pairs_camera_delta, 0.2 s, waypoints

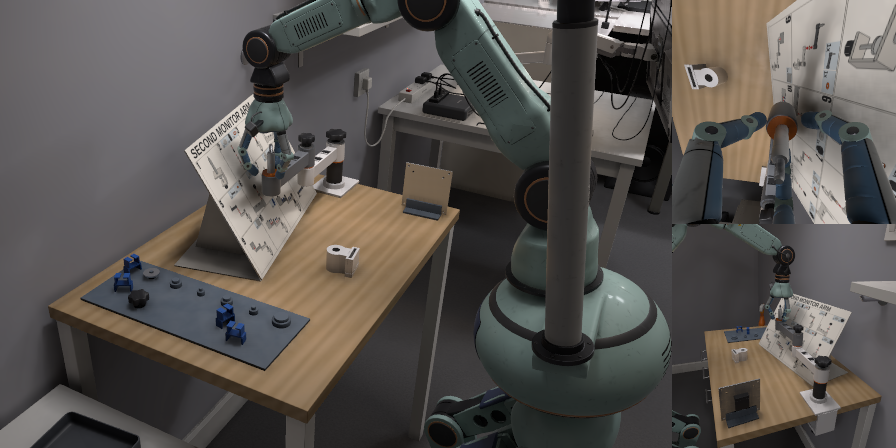R -138 -118 1376, -3 88 47, -69 -36 63, 46, tips 0 -31 147, 27 15 147, -27 15 147. Base. Camera 1529, 5 -88 -48

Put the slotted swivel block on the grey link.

position x=+0 y=-5 z=-3 grip=-1 thumb thumb_x=+0 thumb_y=+0 thumb_z=+0 index index_x=+0 index_y=+0 index_z=+0 middle middle_x=-1 middle_y=+0 middle_z=+0
